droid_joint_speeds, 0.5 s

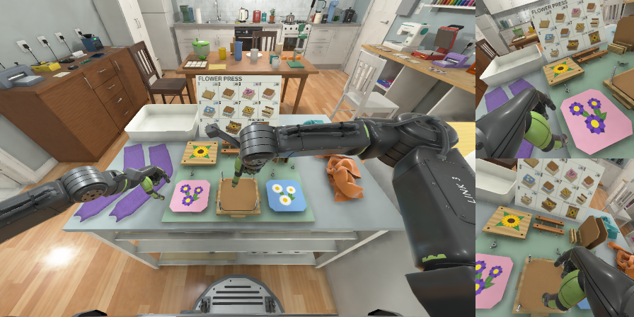R joints 93 24 -90 119 64 -90 121, 414 -1 937, -10 29 -95, 92 -33 -20, 38, tips 15 12 125, 15 86 126, 6 43 74, -10 40 66, -21 39 59. L joints 25 80 -39 127 58 -46 58, 416 259 865, 0 -37 -93, -100 0 0, 35, tips 15 -12 125, 15 -80 125, 6 -43 74, -10 -40 66, -22 -40 60. Torso joints 369. Base. Head 0 46. Camera 103 2 1339, 70 0 -72, 0 -100 0

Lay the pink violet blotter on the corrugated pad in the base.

[-0.03, -0.57, -0.28, -0.31, -0.41, 0.16, -0.33, 0.71, 0.000, 0.010, -0.001, 0.000, -0.013, -0.001, 0.000, 0.000, 0.000, 0.000, 0.000, -0.003, 0.000, 0.000, 0.000, 0.00, -0.01, 0.00, 0.00, -0.01, -0.02, 0.01, 0.62, 0.000, 0.000, 0.000, 0.000, 0.000, 0.000, 0.000, 0.000, 0.000, 0.000, 0.000, 0.000, 0.000, 0.000, 0.000, 0.001, 0.000, 0.000, 0.000, 0.00, 0.00]
